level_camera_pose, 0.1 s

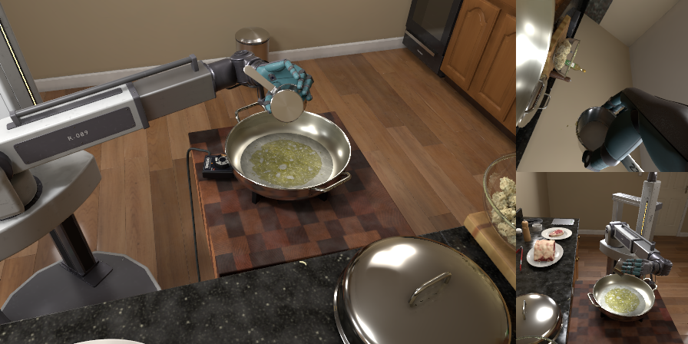R 71 507 769, 0 3 -100, 90 -43 -1, 72, tips 15 2 123, 21 91 122, 4 88 123, -12 84 120, -28 84 106. Camera 737, 0 69 73, 100 0 0
R518627442500503400590457499072t500500500i500500500m500500500r500500500l500500500

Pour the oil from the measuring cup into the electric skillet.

R518627442500503400590457499058t502524498i499481501m500499500
